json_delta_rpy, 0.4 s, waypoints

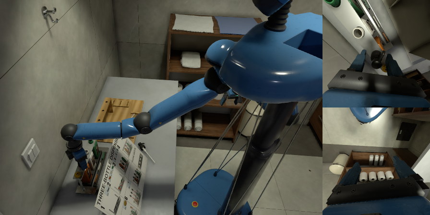R 250 -230 959, 24 -2 -97, 45 89 9, 94. L 401 742 991, 0 0 -100, -100 -2 0, 58. Base. Camera -352 888 1979, 56 -49 -67, -64 -77 2

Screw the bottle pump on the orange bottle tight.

{"right": {"position": {"x": 0.1, "y": -0.1, "z": 0.0}}, "left": {"position": {"x": -0.7, "y": -0.2, "z": -0.7}, "rotation": {"roll": 0.0, "pitch": 0.0, "yaw": 1.9}, "grip": 0.21}}
